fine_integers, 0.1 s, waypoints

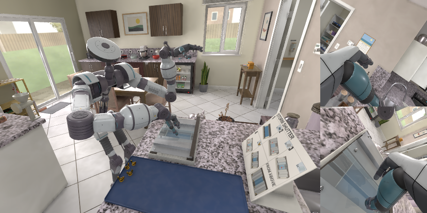R 689 47 72, 44 14 -89, -29 96 1, 37, tips 21 19 153, 21 98 154, 9 55 81. L 653 373 564, 90 -35 -24, -42 -85 -33, 119, tips 21 14 152, 30 -130 154, 6 -130 154. Base. Camera 1141 -798 731, -52 74 -44, 83 56 -5
68878,4690,7174,-3865,26401,1106,3722,2076,1873,15291,2115,9805,15435,877,5465,8090,65346,37308,56374,23056,-8599,19262,11900,2138,1351,15194,2994,-12957,15361,579,-13007,15449,0,0,0

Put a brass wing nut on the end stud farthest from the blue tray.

68977,4682,9165,-3902,27449,835,4789,2174,1239,15276,2151,10450,15420,877,5532,8945,65403,37340,56407,23093,-8564,19243,11900,2135,1348,15195,2994,-12954,15362,579,-13005,15450,26,78,2
